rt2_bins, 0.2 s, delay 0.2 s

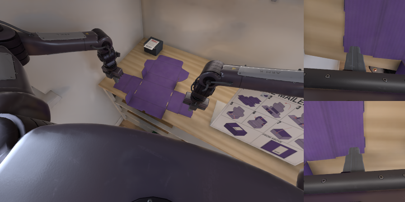R 420 -129 53, -1 -4 -100, -16 -99 5, 0. L 497 362 53, 0 5 -100, -15 -99 -5, 0. Base. Camera 118 18 631, 45 12 -88, 26 -97 0

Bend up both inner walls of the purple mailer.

0 136 117 125 128 128 128 255 139 136 126 129 128 128 252 128 128 128
